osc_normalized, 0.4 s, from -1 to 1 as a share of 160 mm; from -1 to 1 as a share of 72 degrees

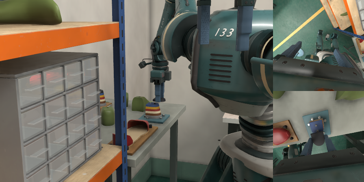R -18 -572 95, 1 0 -100, -67 -74 -1, 40. L 226 201 399, 0 -1 -100, 0 -100 1, 110. Base. Camera 621 771 460, -36 -91 -22, -93 37 -1

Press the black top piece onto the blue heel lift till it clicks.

[0.107, -0.106, -0.024, 0.000, 0.000, -0.007, 0.51, 0.000, 0.000, 0.000, 0.000, 0.000, 0.000, -1.00, 0.000, 0.000, 0.000]
